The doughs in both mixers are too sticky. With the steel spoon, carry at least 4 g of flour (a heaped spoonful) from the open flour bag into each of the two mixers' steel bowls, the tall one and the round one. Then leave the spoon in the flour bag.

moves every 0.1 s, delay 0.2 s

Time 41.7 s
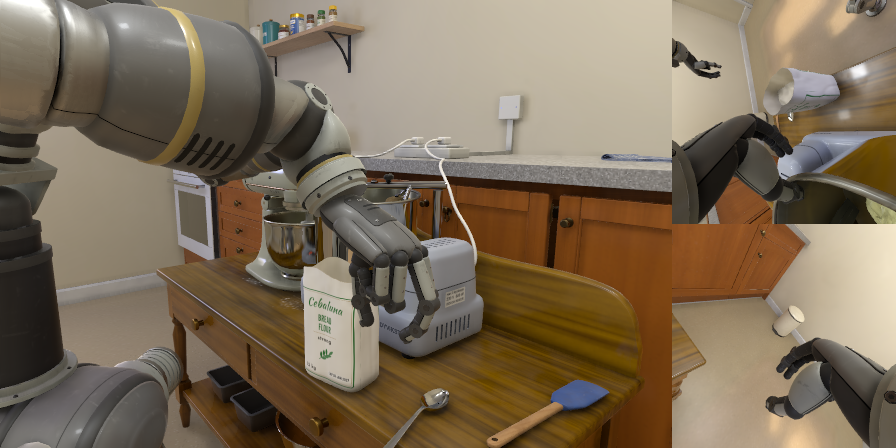C510 R511539344499600500580500440032t512517604i520562605m505562605r492534555l482533550e436482303 L511537464566572521511463592051t509504604i520441605m505441605r491467555l482467550e430516522

L504517432512532480500t504465499m500501500e524506480
L504499448511529478500t500493499e525496487
L500496453511527478500t499504501e525493488
L500498454511526478500e524491489
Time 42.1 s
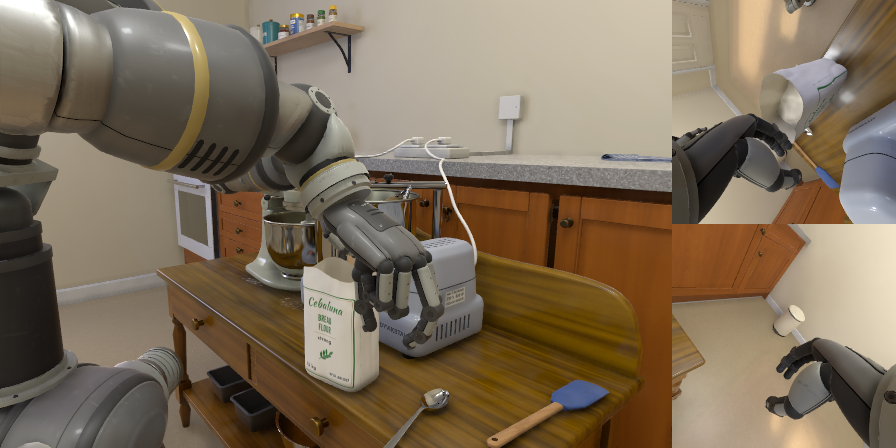C510 R511539344499600500580500439032t512517604i520562605m505562605r492534555l482533550e436482303 L512543435588548492539440570021t514474604i520441606m505441605r491467555l482467550e440518513

L499499457511525479500t499504500e524491490
L496497462511524479500e524489490
L493498466510523480500e522488492
L492500469510522481500e520488493
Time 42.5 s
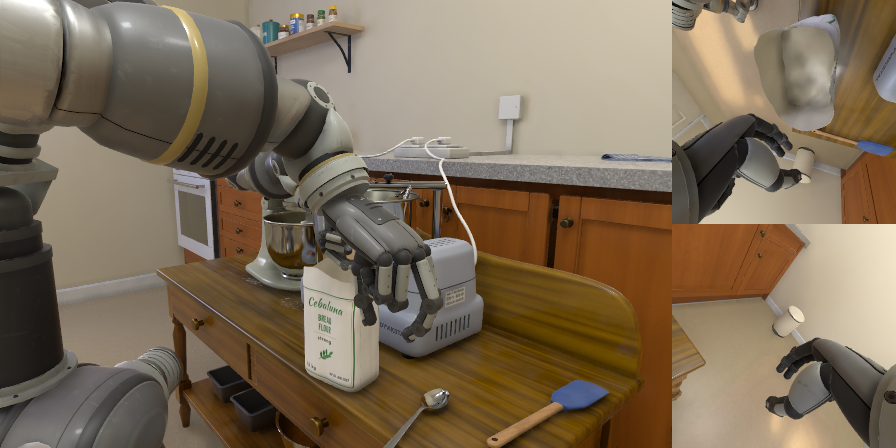C510 R511539344500600500580500439032t512517604i520562605m505562605r492534555l482533550e436482303 L512541414590521463537417542026t513480605i520441606m505441605r491467555l482467550e451514508

L491501473510521482500e519488493
L490501477509519483500e517487493
L489503481509518484500e515488494
L490504484508517485500e513488495
